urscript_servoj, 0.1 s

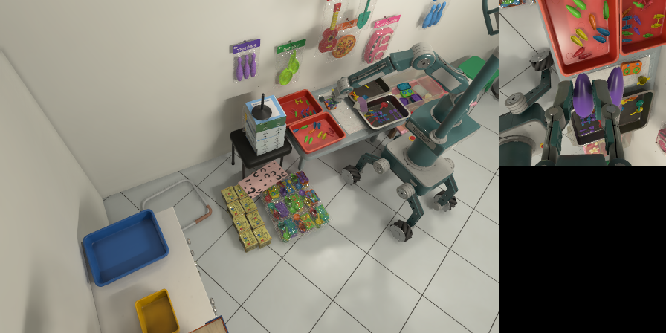R joints -56 48 82 -19 44 -9, 406 488 823, 26 -3 -97, 94 -21 26, 17. Base. Camera -493 1621 2307, 45 -30 -84, -53 -85 2
servoj([-0.9742, 0.8443, 1.4306, -0.3342, 0.7686, -0.1484])
rq_move(192)
set_base([0.000, 0.000, 0.0000])

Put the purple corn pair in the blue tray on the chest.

servoj([-1.0137, 0.8070, 1.3657, -0.3060, 0.8765, -0.1532])
rq_move(213)
